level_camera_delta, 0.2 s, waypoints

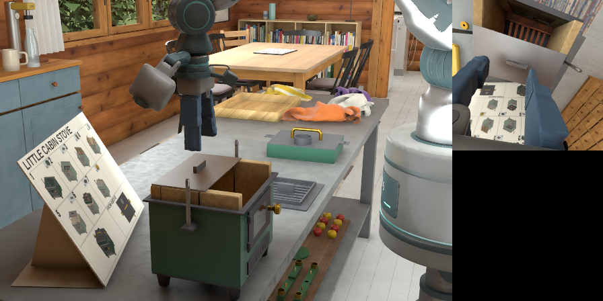R -64 309 1069, 0 100 1, -34 1 -94, 66. Base. Camera 590, 0 29 96, 100 0 0

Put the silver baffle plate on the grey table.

R499521497499500500500 B500500500
